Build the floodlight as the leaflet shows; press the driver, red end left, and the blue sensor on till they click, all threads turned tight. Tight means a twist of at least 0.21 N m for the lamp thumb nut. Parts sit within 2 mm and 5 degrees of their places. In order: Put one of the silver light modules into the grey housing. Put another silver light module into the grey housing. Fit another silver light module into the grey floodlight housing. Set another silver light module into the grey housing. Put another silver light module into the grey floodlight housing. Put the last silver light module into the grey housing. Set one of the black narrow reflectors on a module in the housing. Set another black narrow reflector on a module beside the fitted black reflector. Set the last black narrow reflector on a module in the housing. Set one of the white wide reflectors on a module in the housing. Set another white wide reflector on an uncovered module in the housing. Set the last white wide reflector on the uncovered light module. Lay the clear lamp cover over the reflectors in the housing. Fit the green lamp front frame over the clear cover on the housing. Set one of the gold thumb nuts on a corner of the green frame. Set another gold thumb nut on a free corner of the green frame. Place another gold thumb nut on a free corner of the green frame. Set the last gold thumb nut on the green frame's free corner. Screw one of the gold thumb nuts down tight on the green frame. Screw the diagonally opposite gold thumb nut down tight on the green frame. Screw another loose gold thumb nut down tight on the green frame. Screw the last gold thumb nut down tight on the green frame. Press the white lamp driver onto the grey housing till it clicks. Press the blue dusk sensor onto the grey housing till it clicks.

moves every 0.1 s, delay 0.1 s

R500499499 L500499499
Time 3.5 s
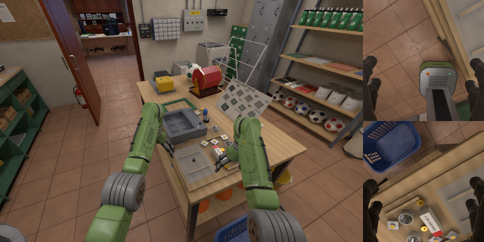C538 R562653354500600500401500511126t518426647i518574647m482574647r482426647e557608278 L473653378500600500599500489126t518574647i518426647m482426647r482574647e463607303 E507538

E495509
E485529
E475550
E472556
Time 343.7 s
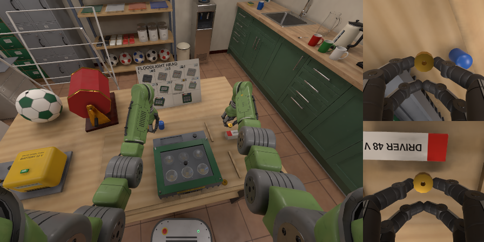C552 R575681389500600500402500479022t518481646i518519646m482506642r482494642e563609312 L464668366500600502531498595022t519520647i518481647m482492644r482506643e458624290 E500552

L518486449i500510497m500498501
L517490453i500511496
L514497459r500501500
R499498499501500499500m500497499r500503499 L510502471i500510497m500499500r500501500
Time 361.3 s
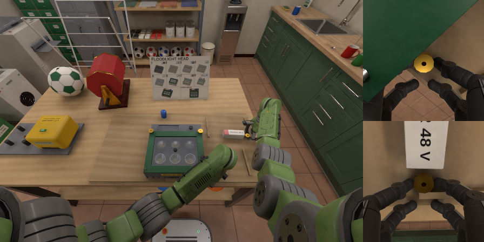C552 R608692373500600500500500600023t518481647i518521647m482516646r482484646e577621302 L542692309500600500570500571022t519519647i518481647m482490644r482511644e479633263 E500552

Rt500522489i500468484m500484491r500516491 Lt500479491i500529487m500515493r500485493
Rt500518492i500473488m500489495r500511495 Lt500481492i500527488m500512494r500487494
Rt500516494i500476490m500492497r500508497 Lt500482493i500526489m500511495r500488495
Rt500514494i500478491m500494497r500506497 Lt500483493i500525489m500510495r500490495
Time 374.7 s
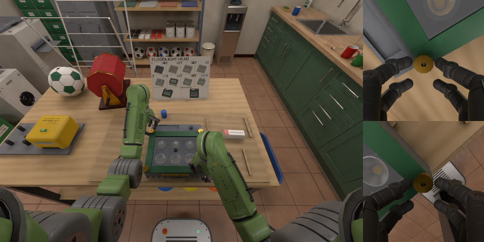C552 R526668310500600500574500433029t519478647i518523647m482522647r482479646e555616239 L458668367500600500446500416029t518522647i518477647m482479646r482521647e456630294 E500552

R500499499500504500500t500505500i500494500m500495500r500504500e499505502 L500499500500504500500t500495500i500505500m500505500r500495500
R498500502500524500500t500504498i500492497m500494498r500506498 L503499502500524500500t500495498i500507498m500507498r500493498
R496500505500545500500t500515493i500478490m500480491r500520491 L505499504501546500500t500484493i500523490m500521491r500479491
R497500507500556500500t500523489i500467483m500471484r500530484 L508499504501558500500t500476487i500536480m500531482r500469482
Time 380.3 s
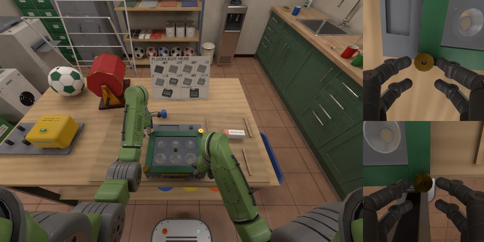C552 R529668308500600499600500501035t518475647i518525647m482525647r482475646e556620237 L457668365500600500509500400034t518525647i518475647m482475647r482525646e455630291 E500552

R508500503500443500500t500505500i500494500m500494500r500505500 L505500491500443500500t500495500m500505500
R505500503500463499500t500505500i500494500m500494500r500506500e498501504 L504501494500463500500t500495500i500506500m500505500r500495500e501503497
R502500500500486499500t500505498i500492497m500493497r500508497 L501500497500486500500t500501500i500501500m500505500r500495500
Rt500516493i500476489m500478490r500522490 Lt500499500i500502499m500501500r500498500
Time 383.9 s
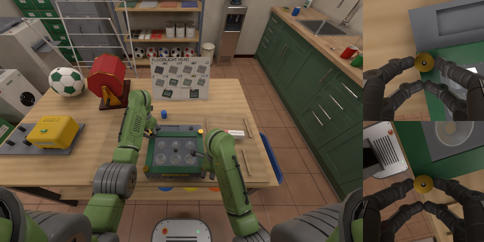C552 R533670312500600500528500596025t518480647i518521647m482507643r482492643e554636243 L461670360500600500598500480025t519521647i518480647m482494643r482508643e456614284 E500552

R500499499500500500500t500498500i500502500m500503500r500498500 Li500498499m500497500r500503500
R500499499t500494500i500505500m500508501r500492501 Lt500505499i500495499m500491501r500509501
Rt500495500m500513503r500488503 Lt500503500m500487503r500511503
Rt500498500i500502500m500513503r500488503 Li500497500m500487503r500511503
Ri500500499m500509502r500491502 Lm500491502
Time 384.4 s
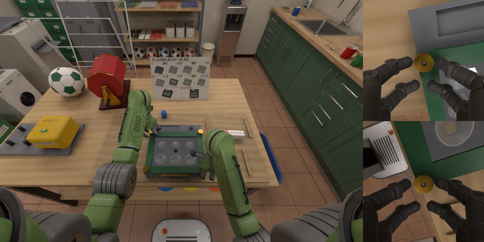C552 R533670312500600500528500596035t518474647i518525647m482515644r482485644e554635242 L461670360500600500598500480033t519525646i518476646m482485644r482516644e456614283 E500552

R500499500500496500500t501501500m500505501r500495501 L500499499500496500500m500495501r500505501
R501499503500475500500r500497501 L504499499500476500500m500497501r500503501
R501499506500453500500m500502500 L508499499500453500500
R499499508500441500500 L509499501500441500500
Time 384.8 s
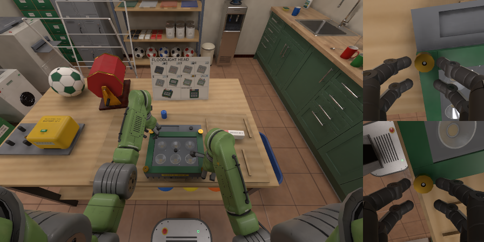C552 R534670312500600500515500599034t519475647i518525646m482523646r482476646e553635243 L462670360500600500600500494034t519525647i518475646m482476646r482524646e457615283 E500552

R497499509501439500500m500501500 L509499503500439500500
R495500508501439500500 L508499505500439500500
R493500506500439500500 L507499506500439500500
R492499504500439500500 L504499507500439500500
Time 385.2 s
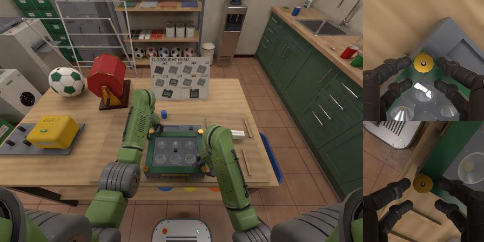C552 R533670316500600500443500582034t519475647i518525646m482525646r482476647e553631245 L465670361500600500577500564034t519525647i518475646m482476647r482525647e458618286 E500552

R491499502501439500500 L502499508500438500500
R491499500501439500500 L500499508500438500500
R491499498501438500500 L498499508500438500500
R491499496500439500500 L496500508500439500500
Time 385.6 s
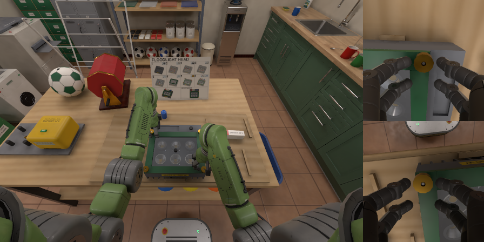C552 R529670317500600500400500496034t519475647i518525646m482525646r482476647e552626246 L466670365500600500488500599034t519525647i518475646m482476647r482525647e459621290 E500552

R491499494500439500500 L495500507500439500500
R493499492500439500500e501497497 L493499505501439500500
R495500491500439500500e502503496 L492499504501439500500e497500504
R496500490500439501500e502502495 L491499501500438500500
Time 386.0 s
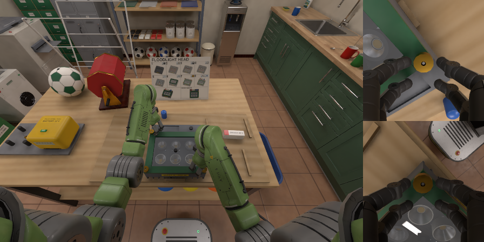C552 R526669316500600500432500427034t519475647i518525646m482525646r482476647e553623245 L465670368500600499422500562034t519525647i518475646m482476647r482525647e458624293 E500552

R498499490500438501500e503500493 L490498500500438500500e498498502
R501500489500439500500 L490501497500439500500e496508500
R503499490501439500500 L491498496501439500500
R505500490500439500500 L493499493500439500500
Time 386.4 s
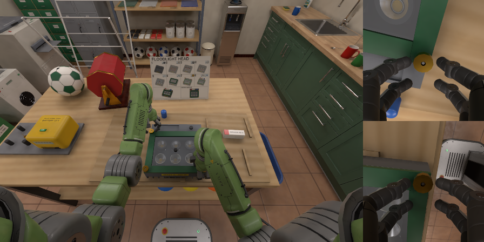C552 R525668312500600500524500403034t519475647i518525646m482525646r482476647e554622242 L460668369500600500405500468034t519525647i518475646m482476647r482525647e457623294 E500552

R507499492500439500500 L493499492500439500500
R508500494500438500500 L495500491500439500500
R509500495501438500500 L497500490500439500500
R510500497501439500500 L499499489500438499500
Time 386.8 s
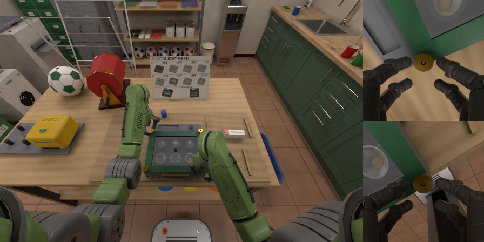C552 R527668309500600500591500458034t519475647i518525646m482525646r482476647e556616238 L458668366500600500465500406034t519525647i518475646m482476647r482525647e456627292 E500552

R510499500500439500500t500503500i500498500m500498500r500503500 L501499489500439500500t499496500i500502500m500503500r500497500
R509500502500439500500t500505500i500496500m500496500r500505500 L504500490500439500500t499494500i500504500m500505500r500495500
R508500503500443500500t500505500i500496500m500496500r500505500 L506501492500443500500t500494500i500504500m500505500
R505501502500463500500t500505500i500496500m500496500r500505500 L504500495500463500500t500494500i500504500m500505500r500495500
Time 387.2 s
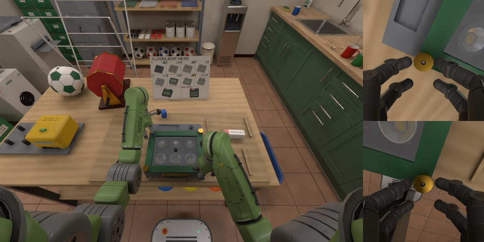C552 R531668309500600500590500543030t519478647i518523646m482523646r482478647e556616237 L458668362500600500551500414029t518522647i518477646m482478647r482522647e456632290 E500552

R502500501500485500500t500501500i500496500m500496500r500505500 L501500498500486500500t500499499i500504500m500505500r500495500
Ri500501500m500496500r500503500 Lt500500499i500505500
Rt500507498i500492498m500493498r500508498 Lt500492498i500507498m500507498r500493498
Rt500519493i500477491m500479491r500521490 L500499499t500481494i500519492m500518492r500482492
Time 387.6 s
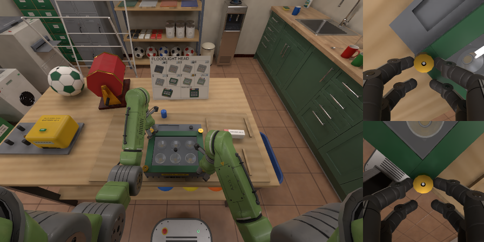C552 R532668310499600500571501571026t519479647i518521647m482519646r482483647e555616237 L459668361500600500576500436025t518520647i518479647m482483647r482517647e456633289 E500552

Rt500527487i500465482m500469483r500532481 Lt500474489i500530485m500528485r500473485
R498500498500514500500t500522490i500471486m500480490r500520489e500511501 L498499501500513500500t500479491i500525489m500517491r500483491
R495499496500537500500t500518492i500476489m500489495r500511495e500523503 L496499504500537500500t500483493i500521491m500508496r500492496
R493499495500555499500t500516493i500479491m500492496r500508496e500525504 L495499507500555500500t500486494i500517493m500504498r500496498e498488504
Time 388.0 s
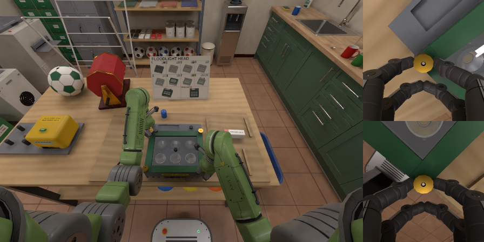C552 R532668310500600499576501565021t519482646i518519646m482506641r482496641e555617237 L459668362500600500572500430021t518518647i518481646m482495642r482506642e456633290 E500552

R491499496500561499500t500514494i500481492m500494497r500506497e500518505 L496499508500561500500t500488496i500514495m500502500r500498500e498486506
R490499499500562500500t500514495i500482493m500495498r500505498e499512506 L498498509500561500500t500489496i500512495m500501500r500499500e499488506
R491500501500561500500t500513495i500483493m500496498e498511508 L500498509501561500500t500489496i500511496m500499500r500500501e500490507
R492499502500561500500r500504498e497511509 L503499508501561500500t500490496r500501500e501489507
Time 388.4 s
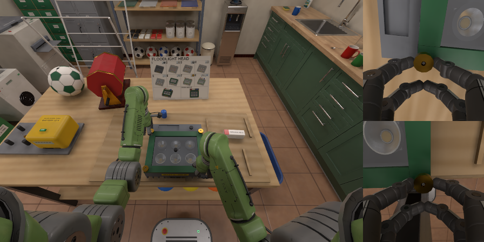C552 R528669308500600500599500489022t519482647i518519646m482507642r482495642e555626239 L457669365500600499497499400022t518519647i518481646m482494643r482507643e455629292 E500552

R492499504500561500500i500484494 L505499508501561500500t500491497i500510497m500499500r500501500e502489505
R494500506500562500500m500496498 L507499506501561500500
R495499507500562500500 L508499504500561500500t500490496i500512496m500501500r500499500
R497499508500561500500 L509499502500561500500t500489496i500513495m500502499r500498499
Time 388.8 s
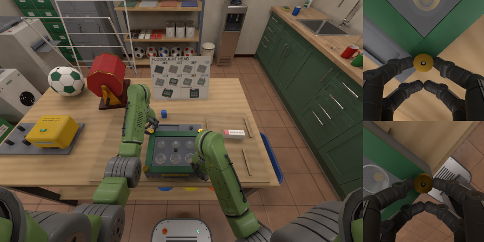C552 R525669310500600500554500416022t519481647i518519646m482507642r482495642e554631243 L459669368500600500420500439022t519519647i518480646m482492643r482508643e456625293 E500552

R500499508500561500500 L510499501500561500500
R502499508500561500500 L510499498501561500500
R503500508500561500500 L510499495501561500500i500514495m500502499r500498499
R505500506500561500500 L509499493500561500500t500489496
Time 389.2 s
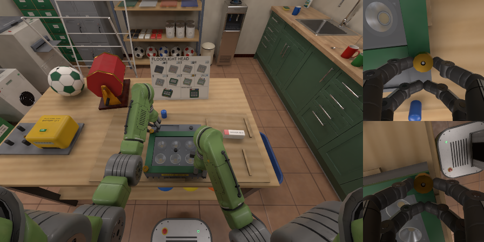C552 R525669314500600500468500405022t519481647i518519646m482507642r482495642e552634247 L463669369500600500403500524022t519518647i518480646m482493642r482507642e458621293 E500552

R507499505500561500500 L508499492500561500500i500515495m500503499r500497499
R508499503500562500500 L506499491500562500500
R509499501500562500500 L503499489500562500500
R510500499500561500500 L501499489500561500500
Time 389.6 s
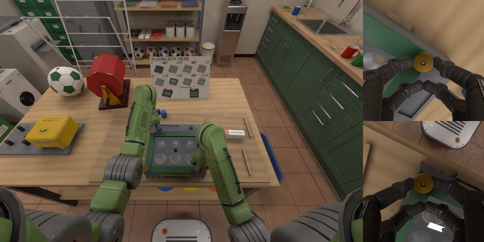C552 R527669317500600500406500465022t519481647i518519646m482507642r482495642e551634249 L466669367500600500457500590022t519518647i518480646m482494642r482507642e459619290 E500552

R509500497500561500500 L499499489500561500500
R508499495500561500500 L497499489500561500500
R508499494500562500500i500482493m500495498r500505498 L495499490500561500500
R506500492500562500500 L493499491500561500500i500513495m500501499r500499499
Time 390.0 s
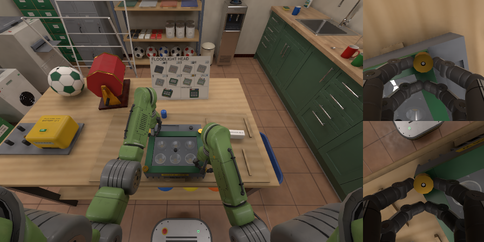C552 R531669317500600500409500540022t519482646i518519646m482507642r482495642e552634247 L466669363500600500533500594022t519518647i518480646m482494642r482507642e458617286 E500552

R505499491500561499500 L491499493500562500500
R503499490500561500500 L490499495500562500500
R500500490500562500500 L490499498501561500500
R499500491500549500500t500507498i500491497m500498499r500502499 L491499499501548501500t500494498i500507498m500501500r500499500
